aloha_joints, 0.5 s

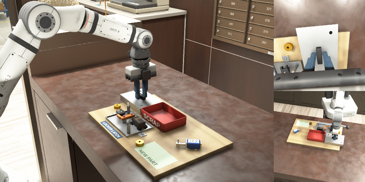R joints 20 34 79 0 67 -86, 632 -206 56, -1 0 -100, 92 -40 -1, 21. Torso joints 370. Camera -272 -832 560, 74 53 -40, 57 -82 -2
[0.344, 0.595, 1.385, -0.005, 1.170, -1.499, 0.19, 0.370]

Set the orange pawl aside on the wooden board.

[0.349, 0.567, 1.374, -0.004, 1.208, -1.435, 0.22, 0.370]
